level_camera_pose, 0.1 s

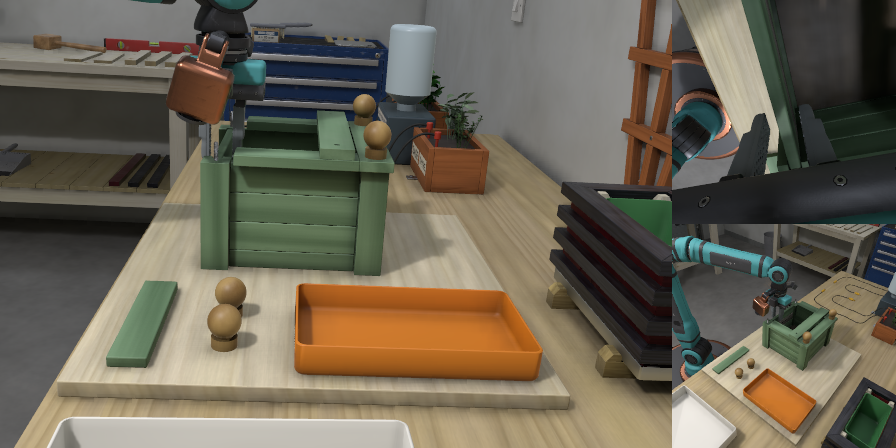R -142 234 956, -1 100 0, 100 1 4, 30. Camera 396, 2 33 94, 100 -6 0
R464558489499600500600501504030

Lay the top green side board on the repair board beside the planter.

R464561489
